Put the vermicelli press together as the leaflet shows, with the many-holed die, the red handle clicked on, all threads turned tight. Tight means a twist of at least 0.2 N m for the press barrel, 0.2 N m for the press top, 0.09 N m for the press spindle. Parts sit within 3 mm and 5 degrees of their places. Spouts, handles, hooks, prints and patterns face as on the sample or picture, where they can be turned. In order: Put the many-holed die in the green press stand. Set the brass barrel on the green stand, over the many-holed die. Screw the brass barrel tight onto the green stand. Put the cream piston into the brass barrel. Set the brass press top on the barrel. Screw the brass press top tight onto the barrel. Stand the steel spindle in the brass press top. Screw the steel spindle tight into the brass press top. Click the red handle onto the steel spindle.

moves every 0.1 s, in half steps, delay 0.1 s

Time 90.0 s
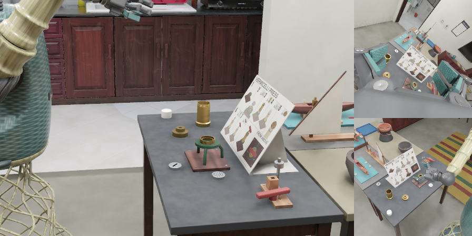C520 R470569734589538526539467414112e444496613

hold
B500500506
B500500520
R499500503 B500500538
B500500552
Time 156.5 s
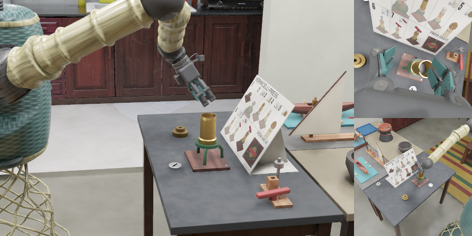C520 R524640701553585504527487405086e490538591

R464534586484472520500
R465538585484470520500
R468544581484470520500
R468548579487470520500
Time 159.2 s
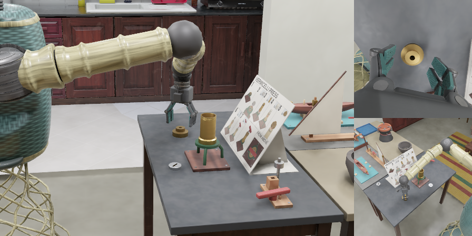C520 R505681746500600500592500461086e504576636

R499538498
R500534500
R498526501
R498514501
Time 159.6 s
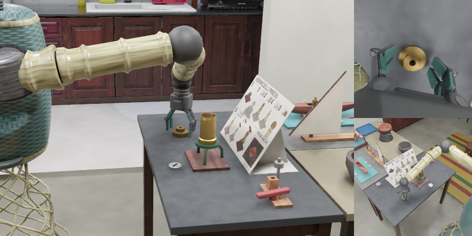C520 R505689746500600500592500461086e504580638

R498506501
hold
R500500500500500500460
R500498500500500500460
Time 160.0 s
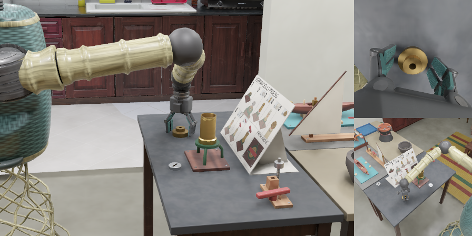C520 R505690746500600500592500461086e504581638

R500498500500500500460
R500500500500500500460
R500500500500500500490
R500500500500500500490
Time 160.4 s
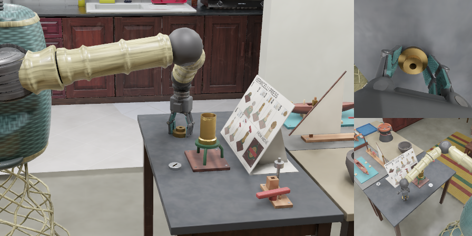C520 R505690746500600500592500461064e504580638

R500500500500500500490
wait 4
R498488501500492500500
R498472501500484500500
R501452497500476500500
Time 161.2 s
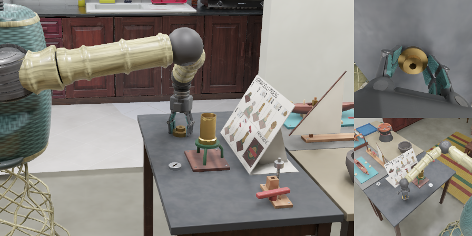C520 R505688746500600500594500467063e504579637

R501436494500472500500
R506420487500470500500
R511408476500470500500
R515408464500470500500
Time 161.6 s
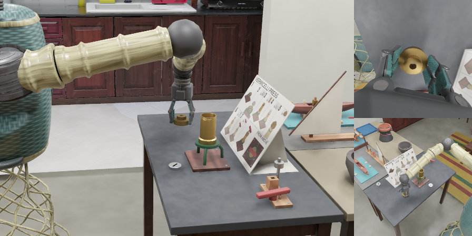C520 R506671743500600500599500489063e504571630

R520412453500470500500
R523420444498468501500
R526428435498470501500
R528438426500470500500
